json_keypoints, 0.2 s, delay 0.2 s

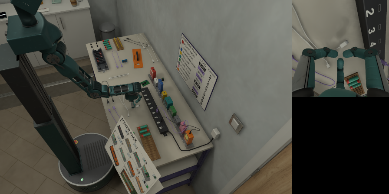R 483 -30 50, 19 0 -98, 59 -80 12, 16, tips 0 -16 136, 14 8 136, -14 8 136. Base. Camera 204 -963 1298, 23 59 -77, 94 -35 1
{"arm": {"points": [460.3, -29.7, 168.3, 472.4, -15.8, 48.4, 493.5, -44.3, 52.5], "thumb": [0.0, -16.1, 136.3], "index": [13.9, 8.1, 136.2], "middle": [-14.0, 8.1, 136.5]}, "base": [0.0, 0.0, 0.000]}

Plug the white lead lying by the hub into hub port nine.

{"arm": {"points": [462.3, -33.5, 168.3, 471.8, -16.5, 48.5, 494.0, -44.2, 51.7], "thumb": [0.0, -16.1, 136.6], "index": [14.0, 8.5, 136.3], "middle": [-13.7, 7.9, 136.2]}}
